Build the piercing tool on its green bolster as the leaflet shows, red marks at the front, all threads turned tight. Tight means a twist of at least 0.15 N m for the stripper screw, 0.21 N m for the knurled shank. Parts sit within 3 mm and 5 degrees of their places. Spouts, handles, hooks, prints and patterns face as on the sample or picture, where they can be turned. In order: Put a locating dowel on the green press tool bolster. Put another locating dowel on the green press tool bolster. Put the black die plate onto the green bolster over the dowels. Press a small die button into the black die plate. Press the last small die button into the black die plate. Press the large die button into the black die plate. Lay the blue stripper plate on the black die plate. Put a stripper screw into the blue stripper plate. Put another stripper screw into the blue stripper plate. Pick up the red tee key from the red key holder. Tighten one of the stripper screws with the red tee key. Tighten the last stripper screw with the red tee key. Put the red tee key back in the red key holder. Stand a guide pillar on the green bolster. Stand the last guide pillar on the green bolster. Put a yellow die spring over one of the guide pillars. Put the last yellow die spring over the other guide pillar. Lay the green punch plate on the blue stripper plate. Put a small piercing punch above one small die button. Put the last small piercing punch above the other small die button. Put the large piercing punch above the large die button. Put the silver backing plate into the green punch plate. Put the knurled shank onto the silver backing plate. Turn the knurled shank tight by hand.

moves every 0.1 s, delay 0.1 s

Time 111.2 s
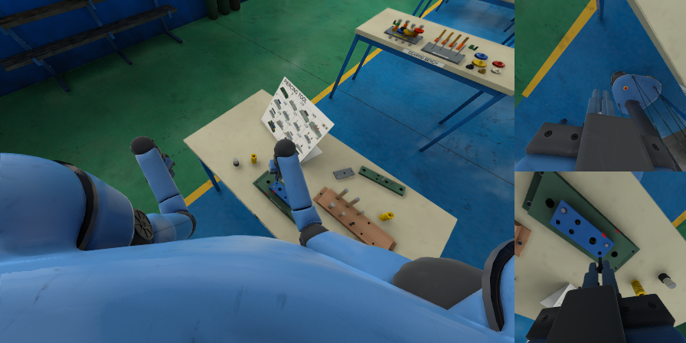C561 R526686344500600500400500492012e548646269 L397685345500600500599500483005e437648279

R500500500 L500500500
hold
hold
hold
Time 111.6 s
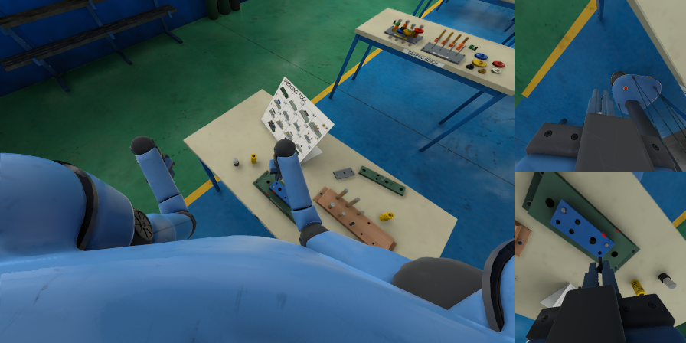C562 R526686343500600500400500492012e548646269 L397685345500600500599500483005e437648279

R500503500
R500508500
R501512500
R501514500
R500515500
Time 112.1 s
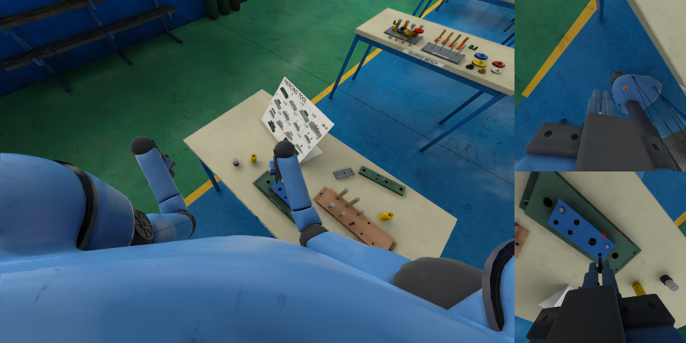C561 R526689344500600500400500492012e548646269 L397685345500600500599500483005e437648279

R500513500
R500507499
hold
hold
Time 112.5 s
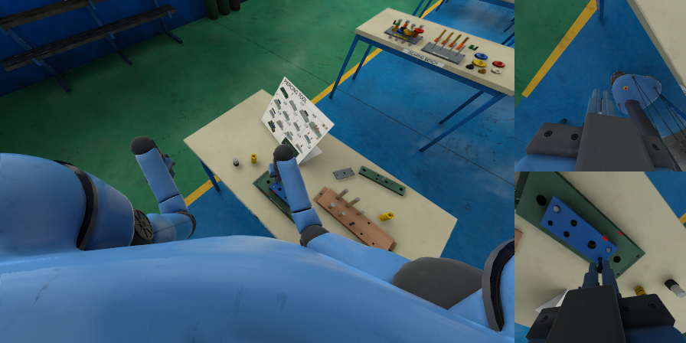C562 R526695344500600500400500492012e548647268 L397685345500600500599500483005e437648279

hold
R500504500
R500509500
R500513500
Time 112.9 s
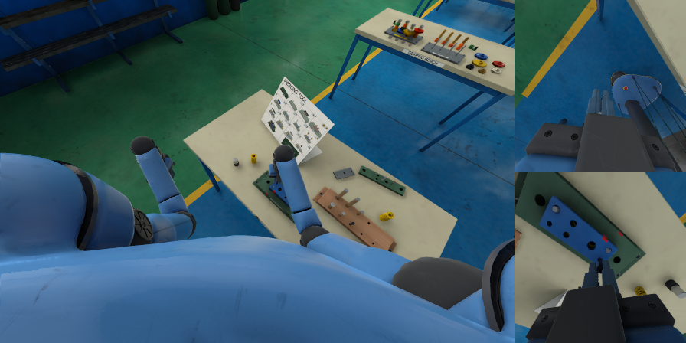C561 R526696344500600500400500492012e548647268 L397685345500600500599500483005e437648279

R500514499
R500512499
R500509500
R500505500
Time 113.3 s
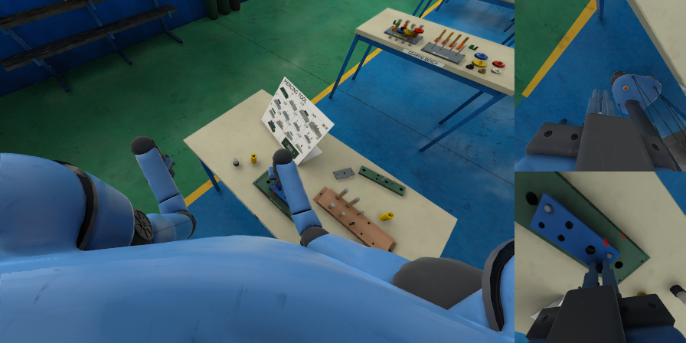C562 R526701343500600500400500492012e548647267 L397685345500600500599500483005e437648279

hold
hold
R500501500500525500500
R500501500500550500500
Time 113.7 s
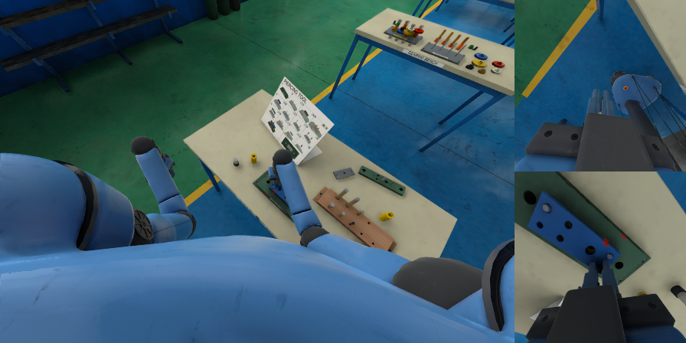C561 R526702344500600500400500497012e548647267 L397685345500600500599500483005e437648279

R500501500500558500500
R500501500500559501500
R500501500500560501500
R500501500499559500500
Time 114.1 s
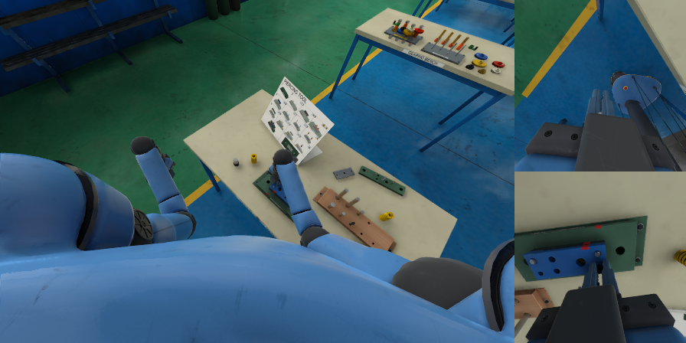C561 R526702344499600500433500574012e549647267 L397685345500600500599500483005e437648279

R500501500499559500500
R501501500500560500500
R501501500500560500500
R501501500499560500500
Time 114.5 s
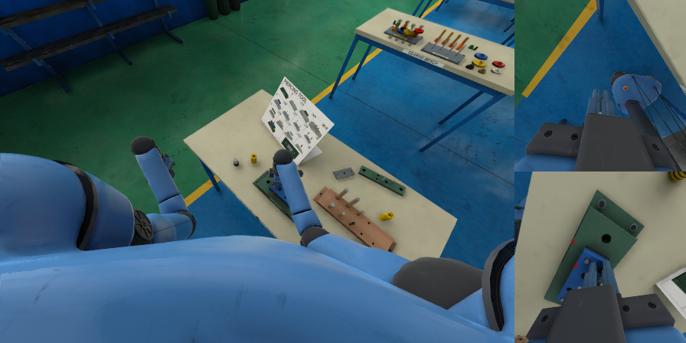C561 R526702344499600500516500599012e549647267 L397685345500600500599500483005e437648279

R501501500499560500500
R501501500500559500500
R501501500500559500500
R501501500500559500500
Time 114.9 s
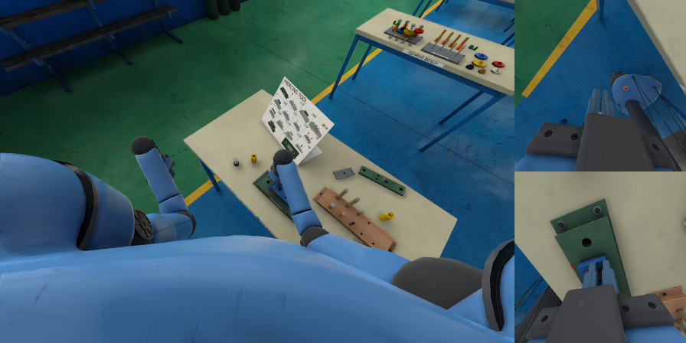C561 R526702344500600500587500549012e549647267 L397685345500600500599500483005e437648279

R501501500500560500500
R501501500500560500500
R501501499500560500500
R501500499500559501500
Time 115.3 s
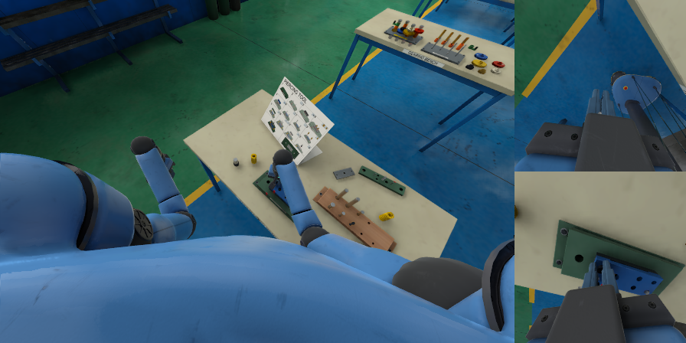C561 R526702344500600501593500463012e549647267 L397685345500600500599500483005e437648279

R501500499500559501500
R500501499499559500500
R500501499499559500500
R500500499500559500500
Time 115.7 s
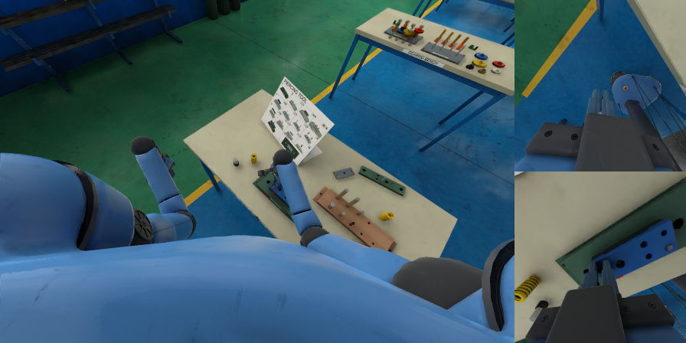C561 R526702344500600500529500404012e549647267 L397685345500600500599500483005e437648279

R500500499500559500500
R500500499500559500500
R500500499500559500500
R500500500500555500500
